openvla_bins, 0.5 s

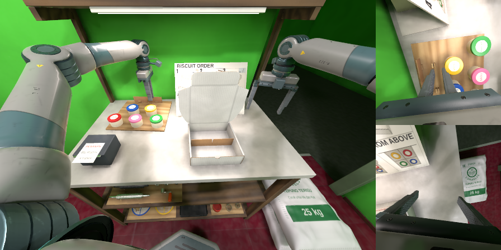R 370 -81 612, 0 75 66, 95 21 -24, 128. L -225 -169 764, 1 76 65, -3 65 -76, 24. Base. Camera 1294, 0 -75 -67

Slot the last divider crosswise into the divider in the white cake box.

128 128 128 128 128 128 255 115 103 161 128 129 129 47 128 128 128
